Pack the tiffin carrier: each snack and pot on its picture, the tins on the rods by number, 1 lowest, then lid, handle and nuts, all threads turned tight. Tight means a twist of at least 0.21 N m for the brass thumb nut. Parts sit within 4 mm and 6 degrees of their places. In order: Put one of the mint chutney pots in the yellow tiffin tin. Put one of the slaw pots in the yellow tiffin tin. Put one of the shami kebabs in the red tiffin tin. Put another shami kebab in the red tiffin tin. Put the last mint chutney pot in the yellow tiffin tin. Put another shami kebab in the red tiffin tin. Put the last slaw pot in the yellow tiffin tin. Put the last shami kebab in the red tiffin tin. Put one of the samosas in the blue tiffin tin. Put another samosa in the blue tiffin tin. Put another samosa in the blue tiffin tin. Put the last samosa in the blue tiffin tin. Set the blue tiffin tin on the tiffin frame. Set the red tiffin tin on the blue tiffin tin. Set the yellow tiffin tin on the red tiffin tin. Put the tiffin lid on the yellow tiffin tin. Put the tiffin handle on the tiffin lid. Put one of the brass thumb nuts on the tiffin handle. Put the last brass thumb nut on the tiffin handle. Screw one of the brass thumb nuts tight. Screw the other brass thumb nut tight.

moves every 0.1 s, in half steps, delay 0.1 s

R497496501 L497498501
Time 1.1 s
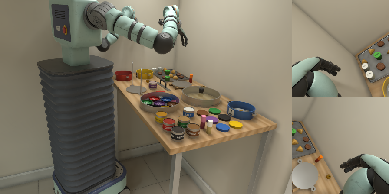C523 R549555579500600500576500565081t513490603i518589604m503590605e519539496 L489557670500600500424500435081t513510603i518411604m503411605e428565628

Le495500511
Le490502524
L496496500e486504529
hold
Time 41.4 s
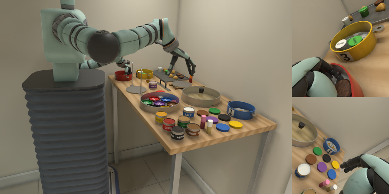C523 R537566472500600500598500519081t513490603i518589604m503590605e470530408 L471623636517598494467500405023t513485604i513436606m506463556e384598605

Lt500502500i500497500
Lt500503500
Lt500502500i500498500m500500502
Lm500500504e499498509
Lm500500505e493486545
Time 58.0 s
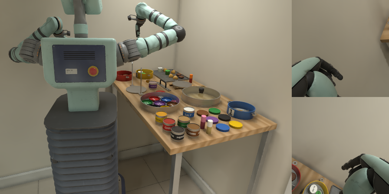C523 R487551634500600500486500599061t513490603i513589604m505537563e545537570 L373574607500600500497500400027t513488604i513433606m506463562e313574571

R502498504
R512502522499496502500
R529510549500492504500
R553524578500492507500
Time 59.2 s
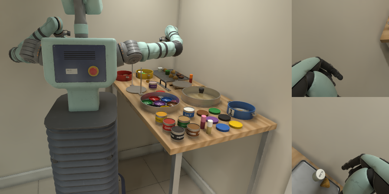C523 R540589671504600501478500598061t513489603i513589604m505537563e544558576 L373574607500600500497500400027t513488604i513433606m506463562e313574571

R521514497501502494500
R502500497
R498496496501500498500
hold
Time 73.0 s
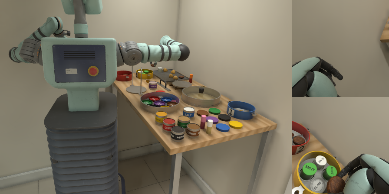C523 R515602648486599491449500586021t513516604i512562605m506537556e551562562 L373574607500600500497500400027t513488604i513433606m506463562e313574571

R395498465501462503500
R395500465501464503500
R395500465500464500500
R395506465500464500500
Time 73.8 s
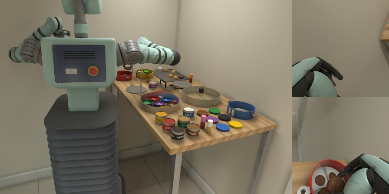C523 R467606632493599484410500543021t513516604i512562605m506537556e541574577 L373574607500600500497500400027t513488604i513433606m506463562e313574571

R464516487499488502500
R484508492
hold
hold
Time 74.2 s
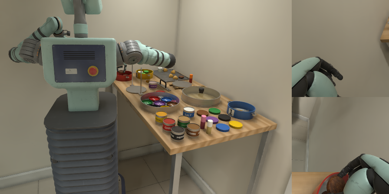C523 R458611629494598483406500533021t513516604i512562605m506537556e536578581 L373574607500600500497500400027t513488604i513433606m506463562e313573571

hold
hold
hold
R501498498
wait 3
R500514500
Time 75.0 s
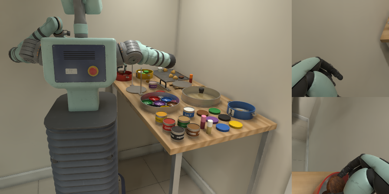C523 R458611629494598483406500534021t513516604i512562605m506537556e536579581 L373574607500600500497500400027t513488604i513433606m506463562e313574571

R501532503
R501542503
R500544500
R499534497501498498500
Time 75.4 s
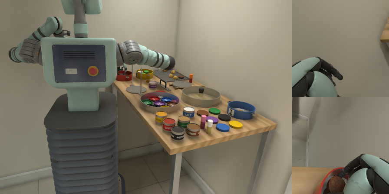C523 R458617630494598483406500533021t513516604i512562605m506537556e535582581 L373574607500600500497500400027t513488604i513433606m506463562e313574571

R499522497
R501508498
hold
R499496497
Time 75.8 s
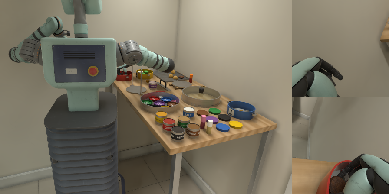C523 R458623630495598483405500533021t513516604i512562605m506537556e534585580 L373574607500600500497500400027t513488604i513433606m506463562e313574571

hold
Rt500504500i501496500
Rt500501500i500499500
Rt500499500i500501500
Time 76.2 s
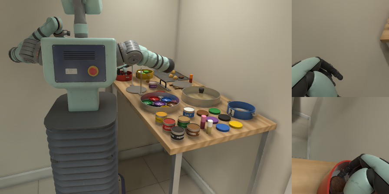C523 R458623629495598483405500533021t513516604i512563605m506537556e534585580 L373574607500600500497500400027t513488604i513433606m506463562e313574571

Rt500499500i500501500
Rt500498500i500502500
Rt500498500i500502500
Rt500498500i500502500
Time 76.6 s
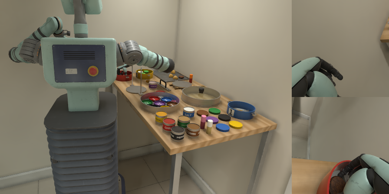C523 R458623629495598483405500533024t512514604i512564605m506537556e534585580 L373574607500600500497500400027t513488604i513433606m506463562e313574571

Ri500502500m500500502
Rm500500504
Rm500500505
R499494497
R499480497m500500502
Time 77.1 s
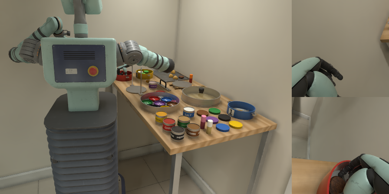C523 R458623629495598483405500533027t512512604i512567605m506536560e534585580 L373574607500600500497500400027t513488604i513433606m506463562e313574571

R500462500m500500501
R502440501502502501500m500500501
R508428503500506500500
R520438513500516500500
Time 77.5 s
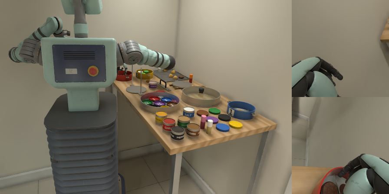C523 R459613630494599484406500534027t512512604i512567605m505536562e535581581 L373574607500600500497500400027t513488604i513433606m506463562e313574571

R532458525500524500500
R544466532500530500500
R550470536503536499500
R549476538503538499500
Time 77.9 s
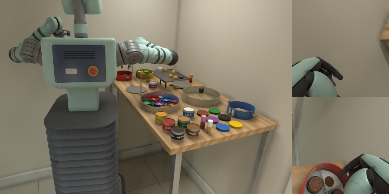C523 R466604636491599486414500552027t512512604i512567605m505537562e539573580 L373574607500600500497500400027t513488604i513433606m506463562e313574571

R549480538501536498500
R552486537501536498500
R550490536503536499500
R549492538504538498500
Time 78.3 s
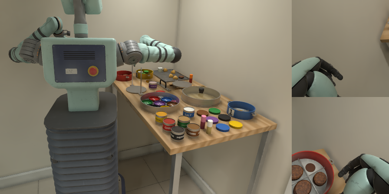C523 R478601645488599489432500574027t512512604i512567605m505537562e543568576 L373574607500600500497500400027t513488604i513433606m506463562e313574571

R549492538502538497500
R548494537501536498500
R548494537501536498500
R549496538502536497500
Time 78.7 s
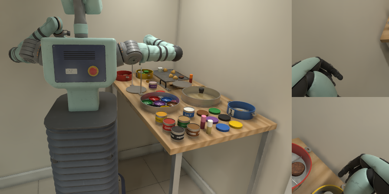C523 R489600655487599494456500590027t512512604i512567605m505537562e544565575 L373574607500600500497500400027t513488604i513433606m506463562e313574571

R550496536502536497500
R549498535502538497500
R548498537502538497500
R548498537501536498500
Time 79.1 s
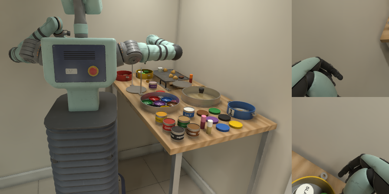C523 R500600664488599498483500599027t512512604i512567605m505537562e544564576 L373574607500600500497500400027t513488604i513433606m506463562e313574571

R549500538501536498500
R548500537500536496500
R548502537500536496500
R548504537501538498500
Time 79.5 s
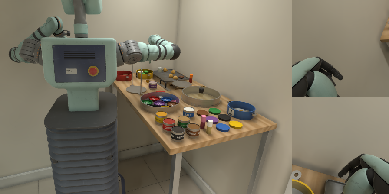C523 R512601673489599501511500599027t512512604i512567605m505537562e541564579 L373574607500600500497500400027t513488604i513433606m506463562e313574571

R548508537501538498500
R548516537500536496500
R547526539500536496500
R543530537499534497500
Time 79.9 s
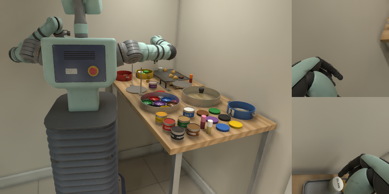C523 R523605682491600504539500592027t512512604i512567605m505537562e536566585 L373574607500600500497500400027t513488604i513433606m506463562e313574571

R539526532499532497500
R528518523500524496500
R518512513502516497500
R508504505
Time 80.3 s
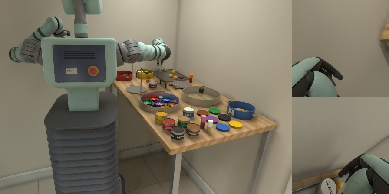C523 R531610689493600505557500582027t512512604i512567605m505537562e528568592 L373574607500600500497500400027t513488604i513433606m506463562e313573571

R500498500500502500500
R498496496
hold
R498500496t500497500i500502500
R498514496i500503500
